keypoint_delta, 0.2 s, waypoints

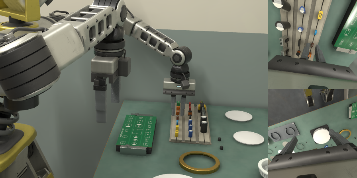R -49 341 850, 0 100 0, 20 0 98, 110. L 169 570 1379, 0 100 0, -99 0 12, 20. Base. Camera 1411, 1 33 94, 100 -2 0

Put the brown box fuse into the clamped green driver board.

R500500500 L499514499502500502502499501 B500500500
